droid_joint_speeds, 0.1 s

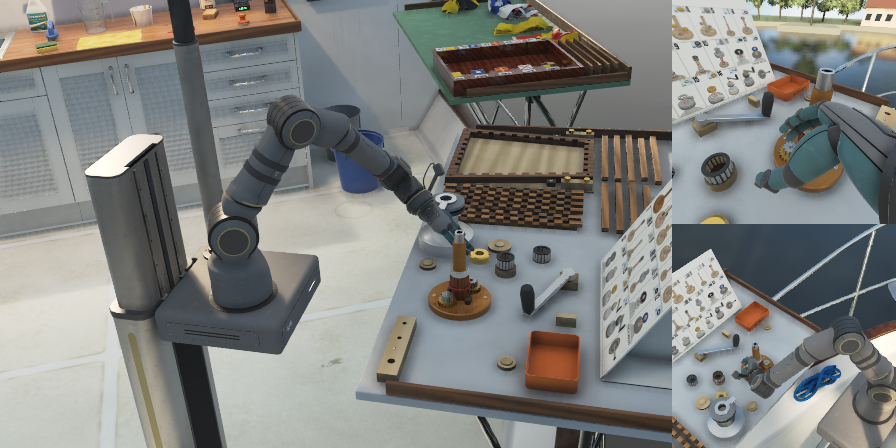R joints -25 28 21 109 99 -59 2, 509 215 106, 63 24 -74, 36 -93 0, 56, tips 13 5 105, 18 74 105, 3 73 105. Torso joints 576. Base. Camera 727 -1302 1003, -28 83 -48, 96 28 -8

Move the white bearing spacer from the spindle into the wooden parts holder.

[-0.05, -0.23, 0.06, 0.15, 0.47, -0.46, 0.21, 0.31, 0.000, 0.000, 0.000, 0.000, 0.000, 0.000, 0.000, 0.000, 0.000, 0.000, 0.000, 0.000, 0.00]
